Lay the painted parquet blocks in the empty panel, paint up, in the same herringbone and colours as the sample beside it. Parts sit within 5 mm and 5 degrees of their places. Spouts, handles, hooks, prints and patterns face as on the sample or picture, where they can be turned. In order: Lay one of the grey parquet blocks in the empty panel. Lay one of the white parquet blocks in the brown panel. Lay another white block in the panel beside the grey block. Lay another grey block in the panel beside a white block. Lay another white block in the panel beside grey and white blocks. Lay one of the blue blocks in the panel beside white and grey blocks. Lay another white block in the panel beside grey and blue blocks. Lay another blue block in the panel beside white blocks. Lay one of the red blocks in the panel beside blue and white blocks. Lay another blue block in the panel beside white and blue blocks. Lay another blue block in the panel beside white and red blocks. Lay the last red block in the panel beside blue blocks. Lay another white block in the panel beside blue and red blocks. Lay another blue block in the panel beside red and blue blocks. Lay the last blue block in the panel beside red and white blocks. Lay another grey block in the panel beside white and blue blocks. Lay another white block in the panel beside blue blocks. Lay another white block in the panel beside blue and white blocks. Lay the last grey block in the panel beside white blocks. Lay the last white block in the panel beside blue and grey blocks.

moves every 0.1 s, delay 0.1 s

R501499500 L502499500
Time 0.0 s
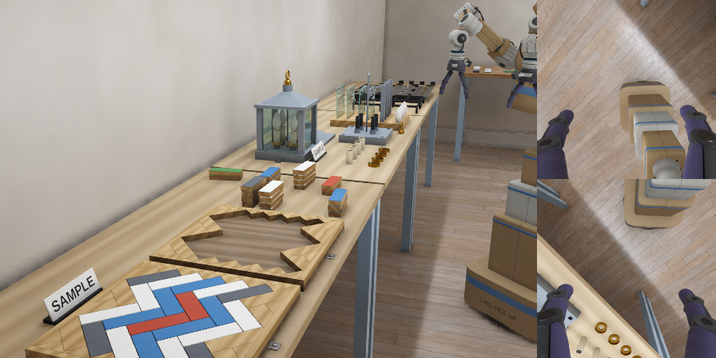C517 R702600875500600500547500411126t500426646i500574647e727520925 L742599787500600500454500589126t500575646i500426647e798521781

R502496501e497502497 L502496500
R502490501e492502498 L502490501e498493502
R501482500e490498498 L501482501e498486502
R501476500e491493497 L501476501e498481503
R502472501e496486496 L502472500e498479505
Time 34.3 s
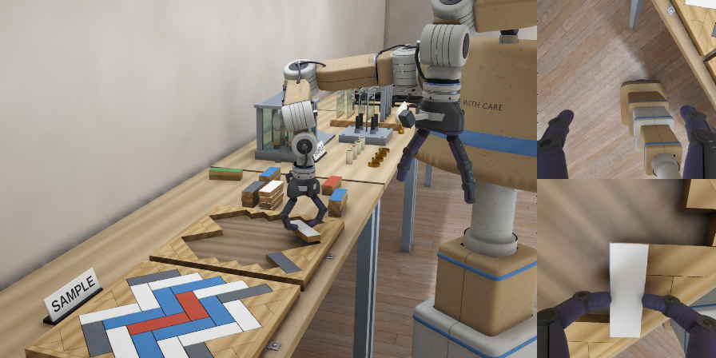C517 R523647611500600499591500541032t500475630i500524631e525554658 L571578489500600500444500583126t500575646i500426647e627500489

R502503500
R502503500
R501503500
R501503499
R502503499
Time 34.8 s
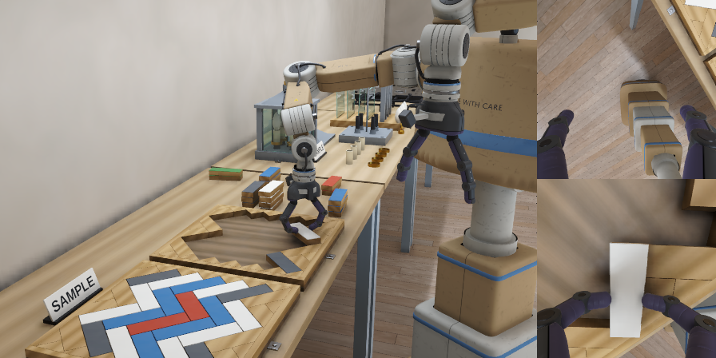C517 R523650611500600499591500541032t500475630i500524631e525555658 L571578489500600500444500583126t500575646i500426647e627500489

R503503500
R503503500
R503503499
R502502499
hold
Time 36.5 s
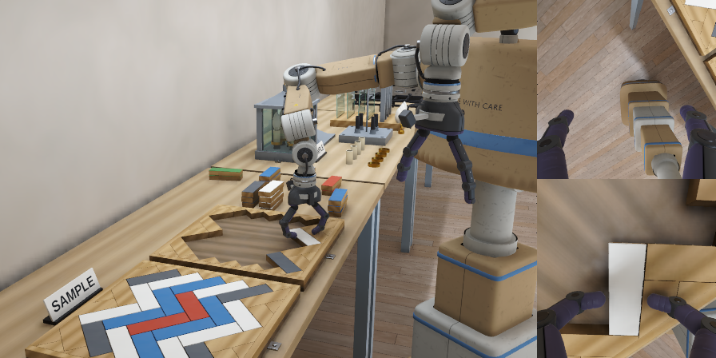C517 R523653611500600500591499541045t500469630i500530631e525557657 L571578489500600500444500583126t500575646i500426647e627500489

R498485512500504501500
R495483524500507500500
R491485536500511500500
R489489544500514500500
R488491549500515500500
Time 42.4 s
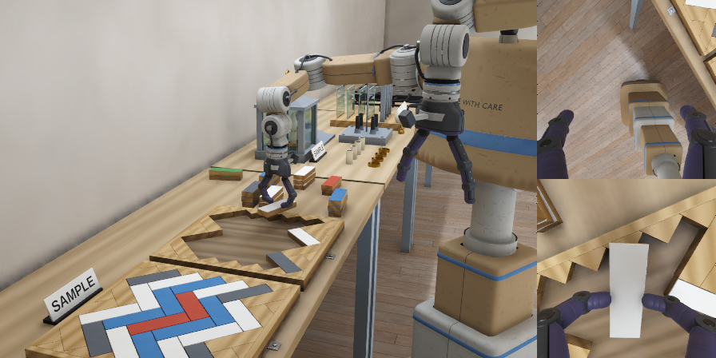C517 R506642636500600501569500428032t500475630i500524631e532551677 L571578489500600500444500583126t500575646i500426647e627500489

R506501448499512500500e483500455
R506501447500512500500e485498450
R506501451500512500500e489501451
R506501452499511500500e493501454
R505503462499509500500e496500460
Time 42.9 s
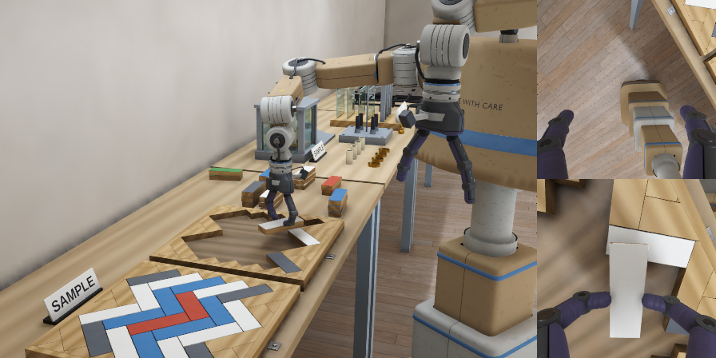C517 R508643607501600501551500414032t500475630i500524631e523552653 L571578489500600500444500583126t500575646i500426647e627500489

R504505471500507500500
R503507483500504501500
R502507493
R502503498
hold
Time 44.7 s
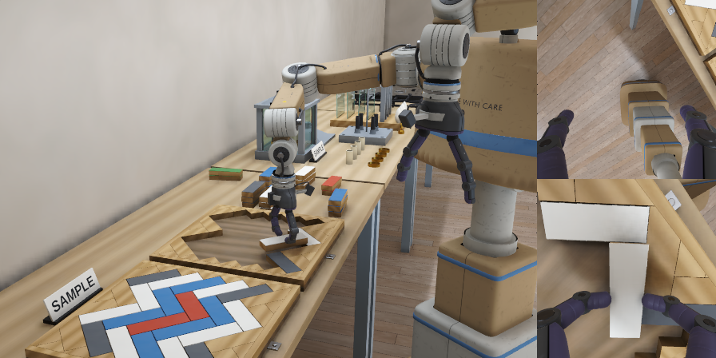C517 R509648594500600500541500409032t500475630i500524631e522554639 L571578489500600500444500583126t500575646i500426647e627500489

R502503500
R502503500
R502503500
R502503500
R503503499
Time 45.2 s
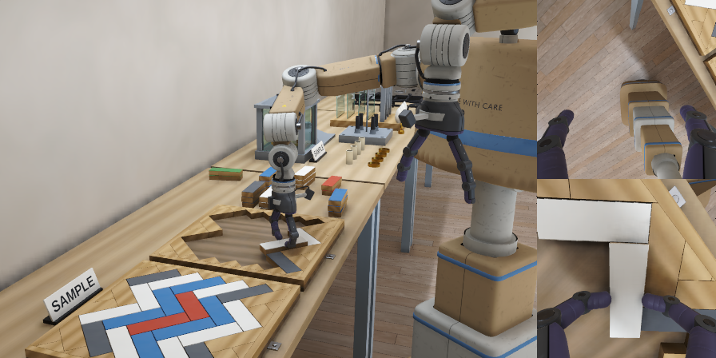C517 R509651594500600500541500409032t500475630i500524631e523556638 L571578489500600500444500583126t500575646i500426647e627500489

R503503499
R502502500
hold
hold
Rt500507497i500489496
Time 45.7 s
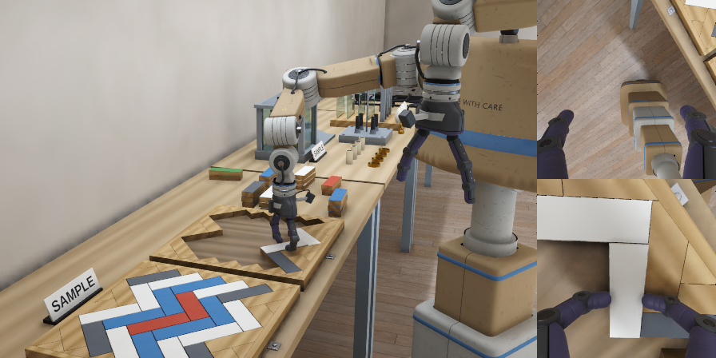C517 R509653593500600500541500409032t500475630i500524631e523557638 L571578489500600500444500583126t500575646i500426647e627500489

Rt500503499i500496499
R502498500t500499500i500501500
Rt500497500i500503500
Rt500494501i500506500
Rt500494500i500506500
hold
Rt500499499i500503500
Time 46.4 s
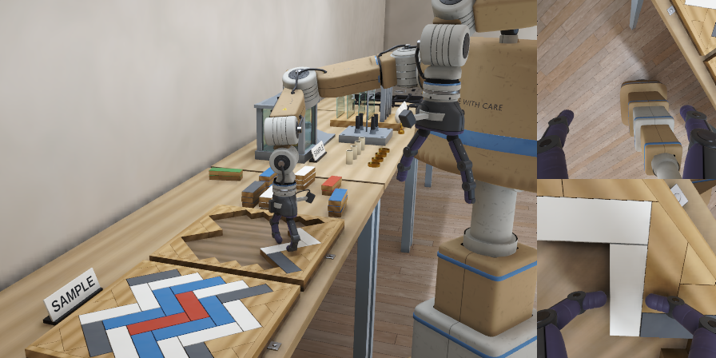C517 R509653593500600500541500409043t500469631i500529631e523557638 L571578489500600500444500583126t500575646i500426647e627500489

R501497500i500502500
R501493501i500502500
R501489505i500501500
R499485515500498500500i500499500
R496484527500494500500i500499500
R493488539500492500500
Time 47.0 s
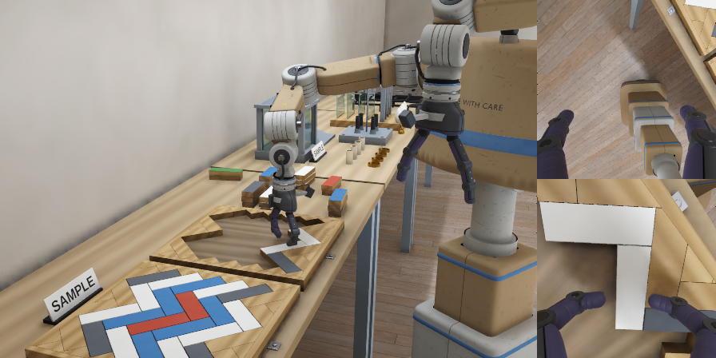C517 R509649596500600500543500409046t500469630i500531631e522554642 L571578489500600500444500583126t500575646i500426647e627500489

R491492549500490500500
R490493553500489500500
R490493554500489500500e509489539
R491493552501490500500
R490492552501490500500
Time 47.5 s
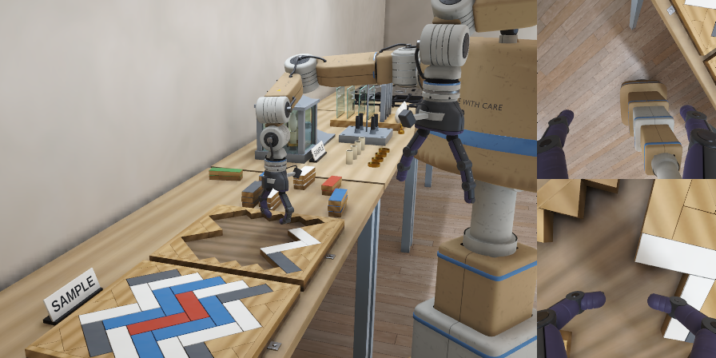C517 R504645622500600500559500419045t500469630i500531631e526549664 L571577489500600500444500583126t500575646i500426647e627500489

R490493552500489500500
R490494553500489500500
R490494554501489500500
R490494552501489500500
R490495552501489500500
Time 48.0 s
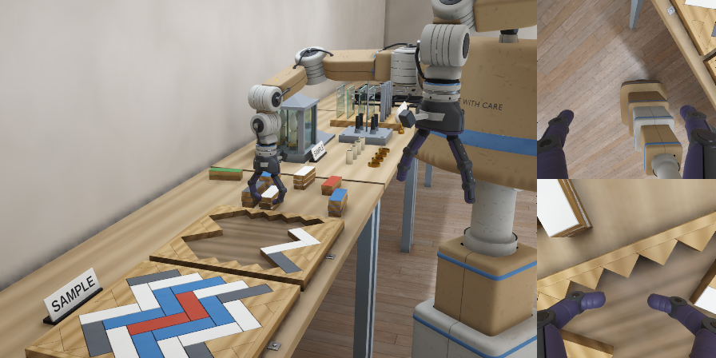C517 R498642652501600500574499433045t500469630i500531631e535547682 L571578489500600500444500583126t500575646i500426647e627500489

R491496552500489501500
R491497553500489501500
R490497554501489501500
R490497552501490501500
R491497546501490500500
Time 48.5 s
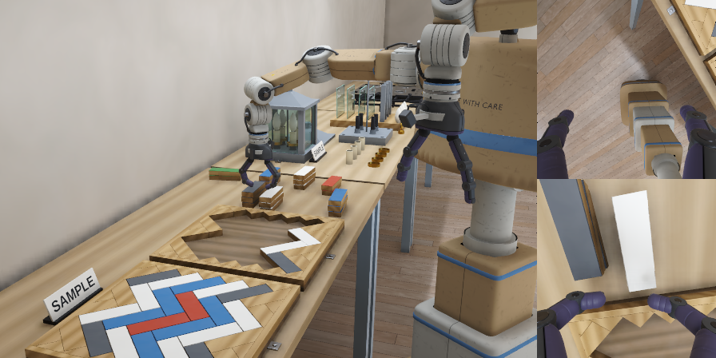C517 R492641682500600499586499449045t500469630i500531631e540547689 L571578489500600500444500583126t500575646i500426647e627500489

R493500540501491500500
R495503530501493501500
R497505519501496501500
R500505509
R501502502
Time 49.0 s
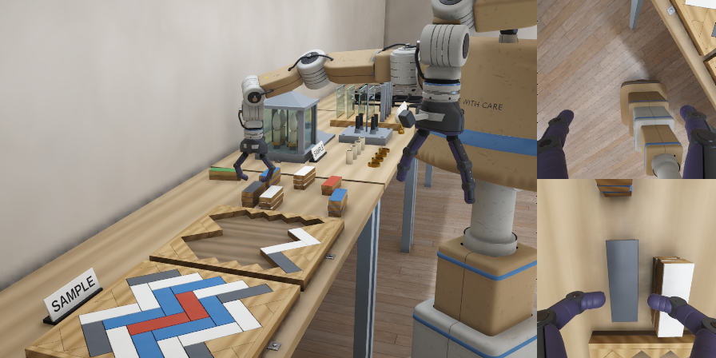C517 R488643701501600500592499462045t500469630i500531631e536550683 L571578489500600500444500583126t500575646i500426647e627500489

hold
hold
hold
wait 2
R503498498
hold
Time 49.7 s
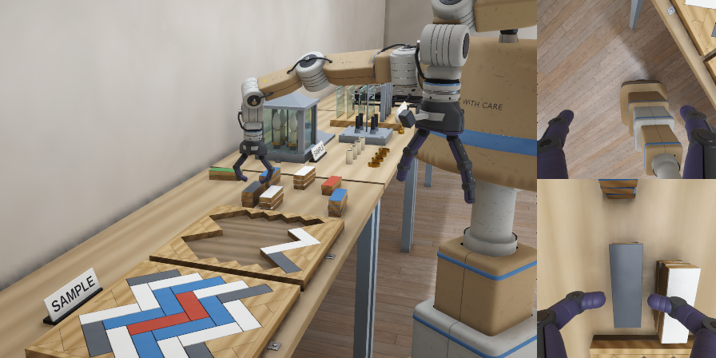C517 R488644702500600500592500462045t500469630i500531631e535551682 L571578489500600500444500583126t500575646i500426647e627500489

hold
hold
R502503499500497500500
R502509499500495500500e498503496
R503509500500496500500e499503497
R503506500500498501500e499505498
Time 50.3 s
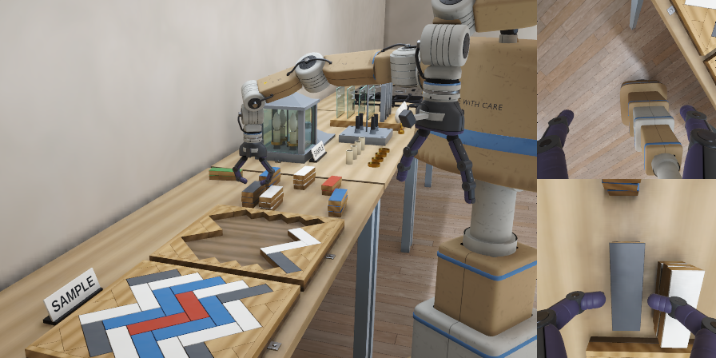C517 R488646702501600500594500465045t500469630i500531631e535552682 L571578489500600500444500583126t500575646i500426647e627500489

R503502499e499506498
Re498505498
hold
R502498500500500500500
hold
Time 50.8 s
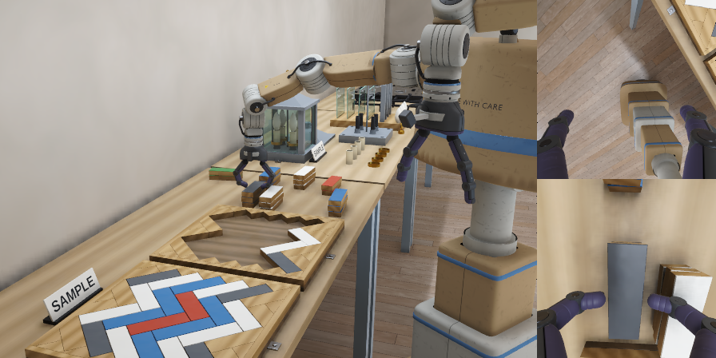C517 R488648702500600500594500467045t500469630i500531631e535553682 L571578489500600500444500583126t500575646i500426647e627500489

hold
Rt500507500i500495500
hold
Ri500495500
Rt500503500i500495500
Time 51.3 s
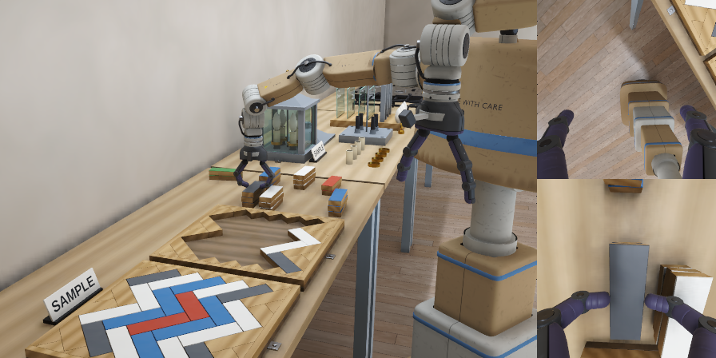C517 R488648702500600500594500467036t500475630i500527630e535553682 L571578489500600500444500583126t500575646i500426647e627500489

Rt500499499i500498499
Rt500501499i500495498
R502497499
R502493499t500503499i500495499
R503488498
R506480492500502500500t500504499i500495499
R511476485500505500500t500505499i500493498
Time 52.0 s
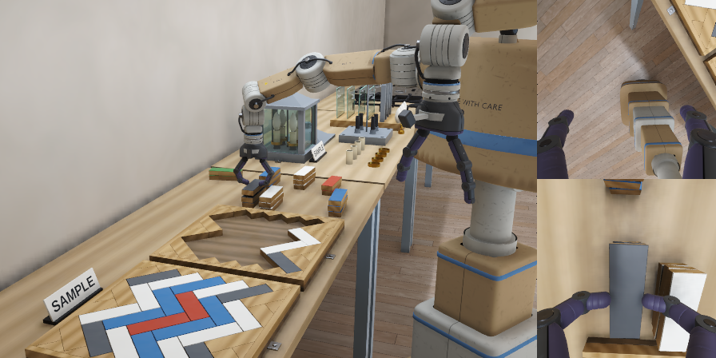C517 R488645701500600500594500466033t500475630i500524630e536552683 L571578489500600500444500583126t500575646i500426647e627500489

R518482472500510500500t500505498i500492497
R523490460500513500500t500506498i500491497
R526495454500515499500t500507497i500490496
R527497453499516499500i500489496
R527499453499516499500t500508496i500488495
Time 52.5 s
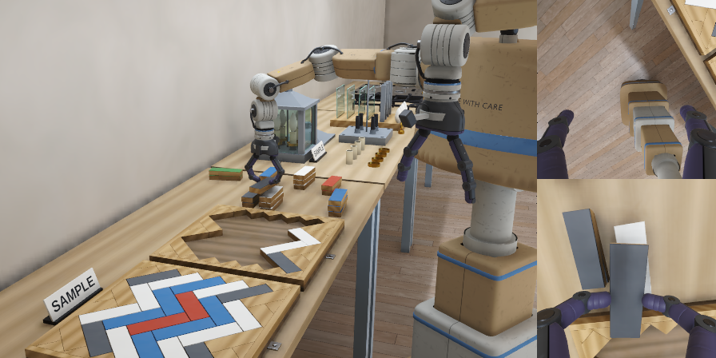C517 R498639682500600501585501447032t500475630i500524631e545546694 L571578489500600500444500583126t500575646i500426647e627500489

R527499453499516499500
R527500453499515499500t500509496i500486494
R527501453499515499500
R528503452499516499500e484499485
R527505454499516499500e481499480
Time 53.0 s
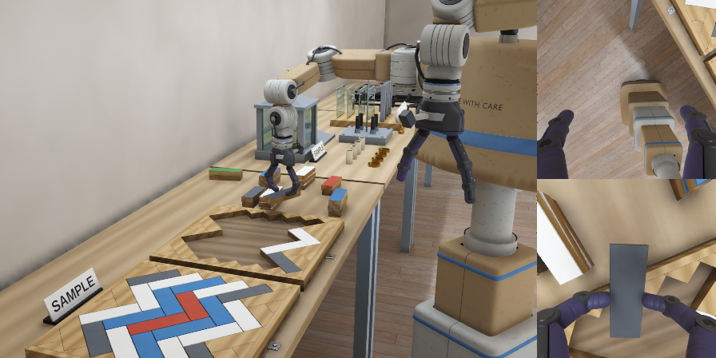C517 R511640657499600501565501424032t500475630i500524631e544546693 L571578489500600500444500583126t500575646i500426647e627500489

R525506456499515500500e480501476
R524507459499514499500e480502474
R520509468499512499500
R515509476499509500500
R510508486500505500500
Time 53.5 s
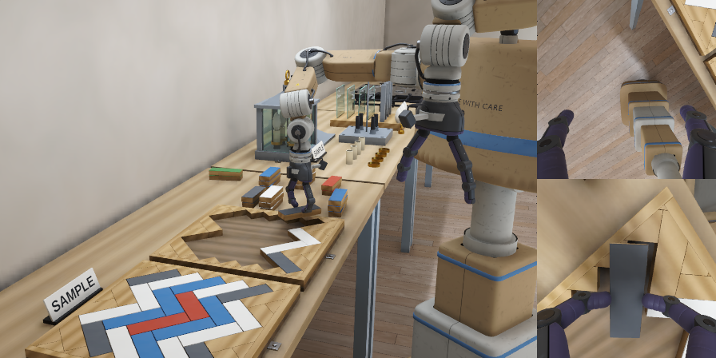C517 R522645635500600500544501410032t500475630i500524631e534547681 L571578489500600500444500583126t500575646i500426647e627500489

R505507493
R502504498
hold
hold
hold
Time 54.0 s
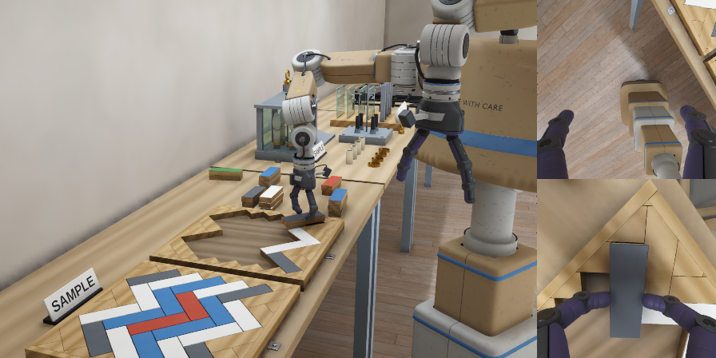C517 R524648633500600501541501409032t500475630i500524631e532549677 L571578489500600500444500583126t500575646i500426647e627500489

hold
hold
R500498500
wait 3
R502499500
R502501501
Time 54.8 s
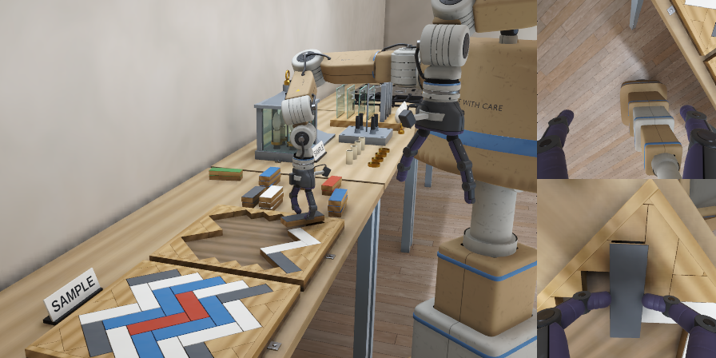C517 R523648633500600500541500409032t500475630i500524631e532549677 L571578489500600500444500583126t500575646i500426647e627500489

R501502501
R501503500
R502503500
R502504500
R502504500
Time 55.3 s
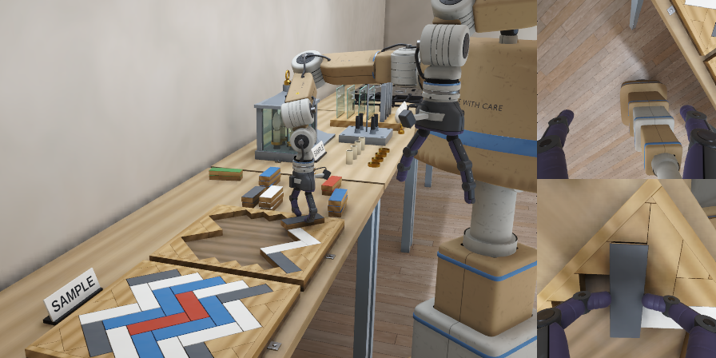C517 R524650633500600500541500409032t500475630i500524631e532550677 L571578489500600500444500583126t500575646i500426647e627500489

R502503499
R502503499
R503503500
R503502500
R502500500499500500500
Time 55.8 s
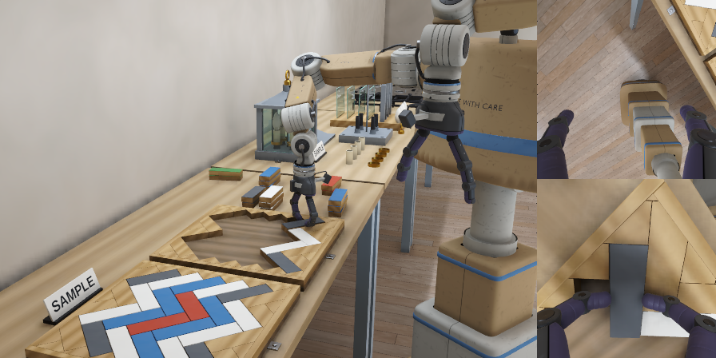C517 R524653633500600501541501409032t500475630i500524631e531551676 L571578489500600500444500583126t500575646i500426647e627500489

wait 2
Rt500507497i500489496
Rt500503499i500496499
Rt500499500i500501500
R502498500t500497500i500503500
Rt500494501i500506500
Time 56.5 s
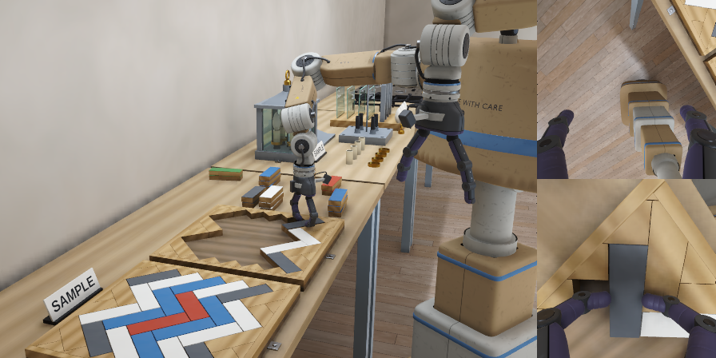C517 R524653633500600500541500409033t500475631i500524631e532551676 L571578489500600500444500583126t500575646i500426647e627500489

Rt500494500i500506500
hold
Rt500499499
R501497500
R500493501
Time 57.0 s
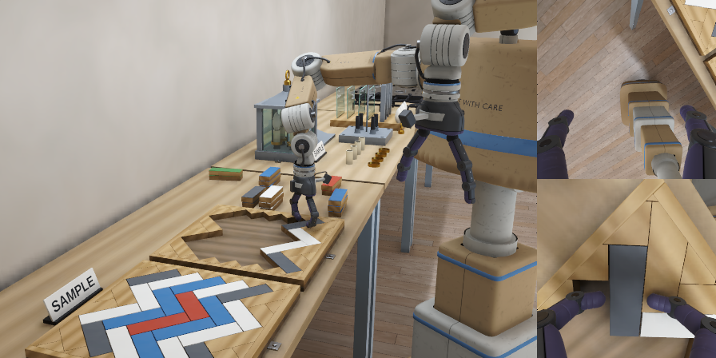C517 R524653633500600500541500409045t500469630i500530631e532551676 L571578489500600500444500583126t500575646i500426647e627500489

R499489503500499500500
R496485513500495500500
R492483525501490500500
R487486536500486500500
R483491544500483500500
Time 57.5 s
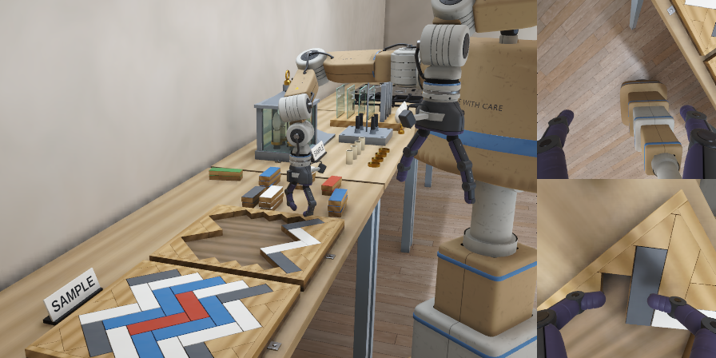C517 R521646641500600500551500414045t500469630i500531631e535548682 L571578489500600500444500583126t500575646i500426647e627500489

R481492548500482500500
R482492547501481501500
R482492546501481501500
R482492547501481500500
R482492547501481500500
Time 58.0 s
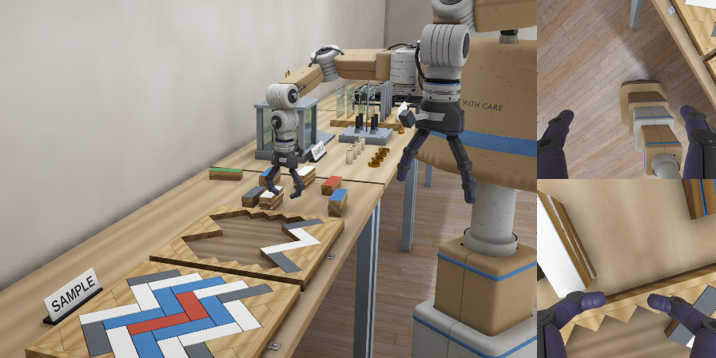C517 R511643667501600500577499436045t500469630i500531631e547547696 L571578489500600500444500583126t500575646i500426647e627500489

R483493544500482501500
R486496537500485501500
R490500527501489501500
R494503516501493501500
R498505508501496501500
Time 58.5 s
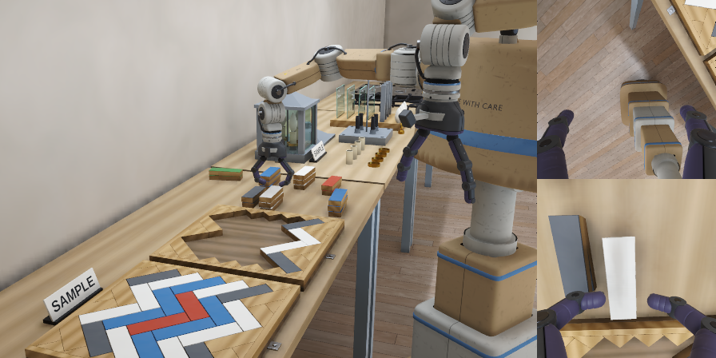C517 R503642687501600499591499460045t500469630i500531631e550547698 L571578489500600500444500583126t500575646i500426647e627500489

R501503502
R501500500
hold
hold
R502504499500498500500
R502509499500496500500
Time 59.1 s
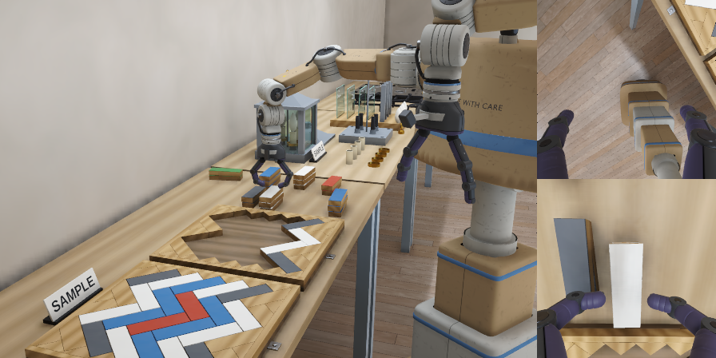C517 R502644689500600500592500462045t500469630i500531631e549547697 L571578489500600500444500583126t500575646i500426647e627500489

R501509499500496500500
R501506500
R502503500
hold
hold
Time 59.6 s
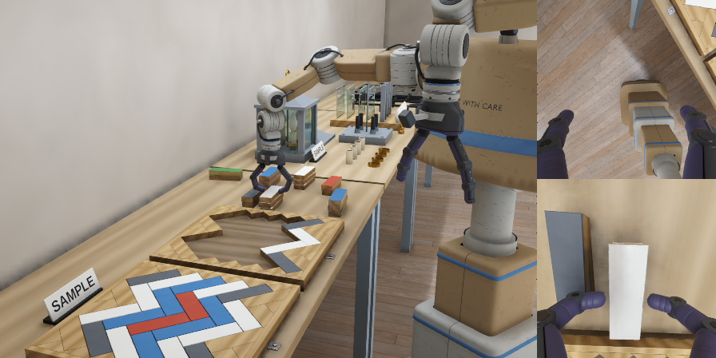C517 R502648689500600500594500466045t500469630i500531631e547548696 L571578489500600500444500583126t500575646i500426647e627500489

hold
Rt500507500i500495500
hold
Ri500495500
Rt500503500i500495500
Rt500499499i500498499
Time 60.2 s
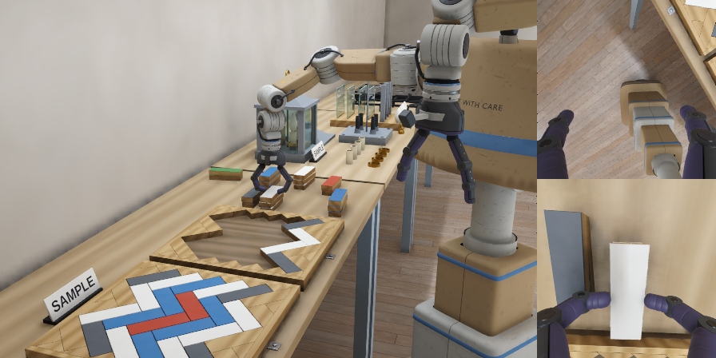C517 R502648689500600500594500466035t500475630i500526631e547548696 L571578489500600500444500583126t500575646i500426647e627500489

Rt500501499i500495498
R501496499
R501491498500499500500t500503499i500495499
R501488489500498500500t500504499
R501488476501495500500i500494498
R500490462500493500500t500505498i500493497
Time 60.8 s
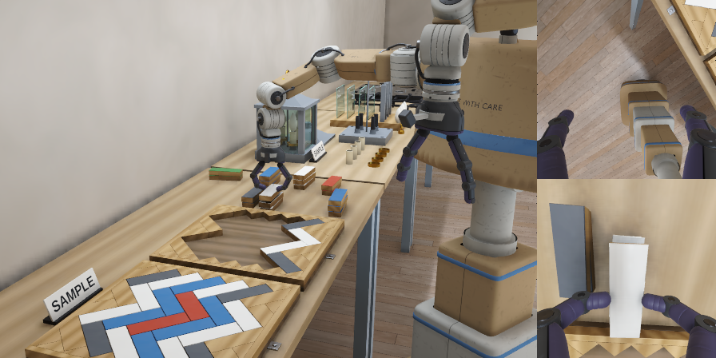C517 R502645685500600500595500468033t500475630i500524631e548547696 L571578489500600500444500583126t500575646i500426647e627500489

R499494451500491500500t500506498i500492497e482498484
R499497446500489500500t500506497i500491496e477497477
R498498445500489500500t500507497i500490496e475497472
R499499446500490500500i500489496
R499498446499489500500t500508496i500488495
